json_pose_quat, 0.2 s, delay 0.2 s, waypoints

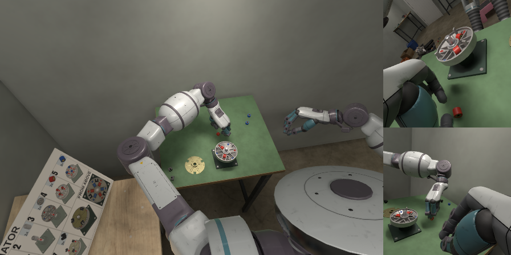R 564 -222 185, -8 50 -86, 75 60 28, 0, tips 20 51 152, 30 65 155, 6 64 154. L 709 43 33, 8 -14 -99, 80 60 -2, 11, tips 24 -36 133, 26 -81 135, 9 -54 93. Base. Camera 45 285 1029, 58 -8 -81, -13 -99 0
{"right": {"position": [0.564, -0.222, 0.185], "rotation": [0.142, -0.387, -0.884, -0.221], "gripper": 0.000, "thumb": [0.020, 0.051, 0.152], "index": [0.030, 0.065, 0.155], "middle": [0.006, 0.064, 0.154]}, "left": {"position": [0.709, 0.043, 0.033], "rotation": [0.066, 0.446, 0.891, -0.043], "gripper": 0.011, "thumb": [0.024, -0.036, 0.133], "index": [0.026, -0.081, 0.135], "middle": [0.009, -0.054, 0.093]}, "base": [0.000, 0.000, 0.000]}

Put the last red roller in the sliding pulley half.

{"right": {"position": [0.564, -0.221, 0.185], "thumb": [0.022, 0.054, 0.152], "index": [0.030, 0.062, 0.154], "middle": [0.006, 0.062, 0.153]}, "left": {"position": [0.704, 0.052, 0.021], "rotation": [0.065, 0.446, 0.892, -0.043], "gripper": 0.009, "thumb": [0.024, -0.036, 0.132], "index": [0.026, -0.080, 0.135], "middle": [0.008, -0.054, 0.093]}, "base": [0.000, 0.000, -0.001]}
